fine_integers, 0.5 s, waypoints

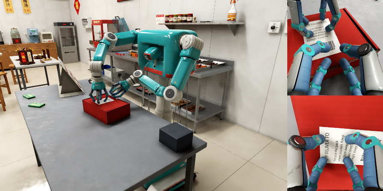R 523 -5 97, 1 0 -100, -85 52 -1, 48, tips 0 -31 123, 30 0 123, 0 31 123, -31 0 123. L 420 -32 111, 87 -18 -46, 19 -73 66, 26, tips 0 20 123, 20 0 124, 0 -19 123, -20 0 123. Base. Camera 913 1084 547, -52 -78 -35, -83 56 -1
52322,-498,9717,-15340,27294,-21,4839,0,-3124,12298,3041,0,12312,0,3055,12300,-3060,0,12285,41999,-3249,11091,22043,7121,12281,2565,0,1975,12331,1982,0,12362,0,-1930,12319,-1991,0,12280,0,0,0

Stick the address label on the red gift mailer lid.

51822,-885,10517,-15156,27566,34,5265,0,-3664,12421,3104,0,12313,0,3067,12295,-3740,0,12495,40752,-2415,13091,21973,7148,12316,4015,0,3075,12331,3082,0,12362,0,-3030,12319,-2991,0,12380,-22,5,-10
